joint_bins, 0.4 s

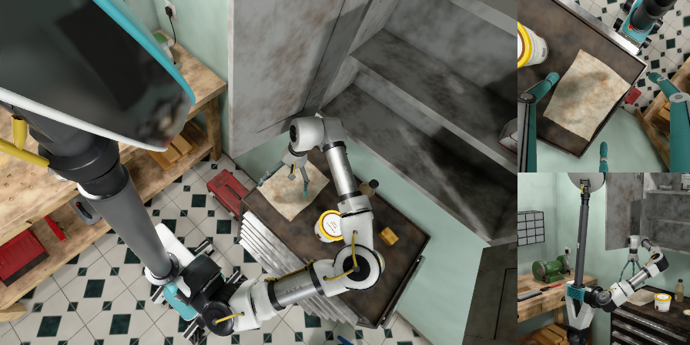R joints 136 31 -105 87 -58 97 144, 514 -67 1120, 0 0 -100, 0 100 0, 175, tips 0 -96 200, 83 48 200, -83 48 200. Torso joints 253. Base. Camera 94 -194 1950, 40 23 -89, 65 -75 10

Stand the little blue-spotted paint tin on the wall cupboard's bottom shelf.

128 129 128 128 128 128 127 255 128 128 128 128 128 128 128 128 128 128 69 114 134
